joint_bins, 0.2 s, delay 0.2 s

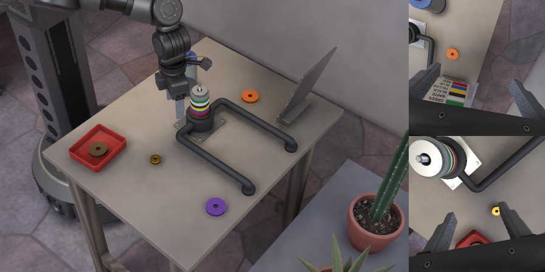R joints 114 7 -128 77 -61 31 -79, 609 -135 157, 0 0 -100, 86 -51 0, 68. L joints 133 17 -132 77 -74 45 141, 591 250 326, 0 0 -100, 0 100 0, 110. Torso joints 692. Base. Camera 1276 -863 1119, -41 53 -74, 79 62 0

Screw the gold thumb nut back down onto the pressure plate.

113 141 130 129 129 112 76 157 128 129 128 129 128 127 128 255 129 128 128 128
